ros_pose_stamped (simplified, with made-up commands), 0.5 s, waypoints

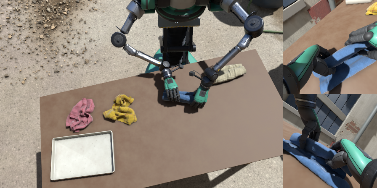R 584 -41 837, 70 23 -68, 67 12 73, 14, tips 16 30 124, 21 64 126, 4 54 124, -13 52 121, -28 54 110. L 596 55 823, -7 -23 -97, -97 24 1, 32, tips 14 -19 125, 21 -67 126, 4 -66 126, -13 -67 122, -27 -68 109. Base. Camera 1152 -166 2154, -42 -7 -91, 0 100 -7
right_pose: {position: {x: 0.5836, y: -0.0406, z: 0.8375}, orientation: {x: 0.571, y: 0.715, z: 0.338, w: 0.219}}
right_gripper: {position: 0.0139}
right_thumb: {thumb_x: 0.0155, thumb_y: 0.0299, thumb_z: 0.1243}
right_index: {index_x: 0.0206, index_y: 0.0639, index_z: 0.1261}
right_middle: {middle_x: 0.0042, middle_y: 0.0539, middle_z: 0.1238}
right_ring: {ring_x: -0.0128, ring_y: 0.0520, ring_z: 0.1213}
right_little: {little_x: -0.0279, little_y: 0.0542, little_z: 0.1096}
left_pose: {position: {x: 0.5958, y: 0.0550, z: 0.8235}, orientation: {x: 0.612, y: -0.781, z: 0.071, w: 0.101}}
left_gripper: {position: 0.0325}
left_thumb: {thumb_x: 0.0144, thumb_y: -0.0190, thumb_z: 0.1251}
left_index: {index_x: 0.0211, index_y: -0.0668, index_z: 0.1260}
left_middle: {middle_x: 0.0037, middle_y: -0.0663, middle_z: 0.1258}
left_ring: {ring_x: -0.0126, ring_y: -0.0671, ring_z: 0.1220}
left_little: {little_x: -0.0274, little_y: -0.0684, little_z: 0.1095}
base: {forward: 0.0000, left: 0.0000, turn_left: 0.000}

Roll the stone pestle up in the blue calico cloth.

right_pose: {position: {x: 0.5830, y: -0.0404, z: 0.8376}, orientation: {x: 0.570, y: 0.717, z: 0.335, w: 0.221}}
right_gripper: {position: 0.0005}
right_thumb: {thumb_x: 0.0153, thumb_y: 0.0367, thumb_z: 0.1227}
right_index: {index_x: 0.0207, index_y: 0.0555, index_z: 0.1244}
right_ring: {ring_x: -0.0128, ring_y: 0.0519, ring_z: 0.1213}
right_little: {little_x: -0.0278, little_y: 0.0542, little_z: 0.1096}
left_pose: {position: {x: 0.5960, y: 0.0548, z: 0.8240}, orientation: {x: 0.612, y: -0.781, z: 0.071, w: 0.101}}
left_gripper: {position: 0.0159}
left_thumb: {thumb_x: 0.0173, thumb_y: -0.0479, thumb_z: 0.1173}
left_index: {index_x: 0.0202, index_y: -0.0487, index_z: 0.1214}
left_middle: {middle_x: 0.0046, middle_y: -0.0553, middle_z: 0.1229}
left_ring: {ring_x: -0.0126, ring_y: -0.0561, ring_z: 0.1211}
left_little: {little_x: -0.0274, little_y: -0.0584, little_z: 0.1093}
base: {forward: 0.0001, left: 0.0000, turn_left: 0.000}
